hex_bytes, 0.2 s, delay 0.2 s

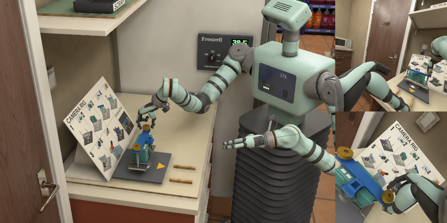R -94 787 1326, 0 100 1, -98 0 19, 19, tips 5 17 104, 21 62 105, 6 36 61. L 236 769 1174, -73 45 52, 65 25 71, 81, tips 13 10 103, 18 -89 104, 3 -89 105. Base. Camera 952, 0 48 88, 100 1 0

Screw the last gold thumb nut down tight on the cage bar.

800800800800800800FFF83F84C7FB7C17AE7ED800800800800800800800800800000800800800800800800800800800800800800
